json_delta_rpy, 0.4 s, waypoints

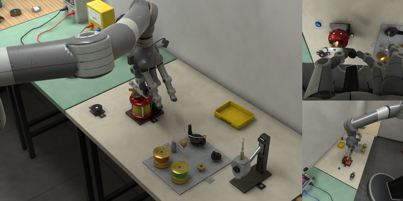R 626 -237 166, 0 0 -100, -34 -94 0, 21, tips 0 -23 176, 30 107 170, 0 21 178, -30 108 170. Camera -539 -1030 1159, 67 45 -60, 53 -85 -4

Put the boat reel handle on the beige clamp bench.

{"arm": {"position": {"x": 0.4, "y": 1.0, "z": 9.1}, "rotation": {"roll": 0.1, "pitch": 0.0, "yaw": 0.0}, "grip": 0.04, "thumb": {"thumb_x": 0.0, "thumb_y": 11.9, "thumb_z": -4.0}, "index": {"index_x": 0.0, "index_y": -9.0, "index_z": 4.7}, "middle": {"middle_x": 0.0, "middle_y": -16.6, "middle_z": -6.4}, "ring": {"ring_x": 0.0, "ring_y": -9.0, "ring_z": 4.8}}}
